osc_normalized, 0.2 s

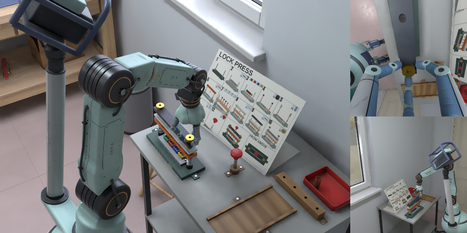R 323 59 962, 0 0 -100, 75 -66 0, 35, tips 0 -25 147, 22 13 147, -22 12 147. Base. Camera -353 -783 1990, 45 61 -65, 81 -59 0

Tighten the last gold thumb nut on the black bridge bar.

[0.000, 0.000, 0.000, -0.001, -0.001, 0.711, 0.51, 0.000, 0.000, 0.000, 0.000, 0.000, 0.000, 0.000, 0.000, 0.000, 0.000, 0.000, 0.000]
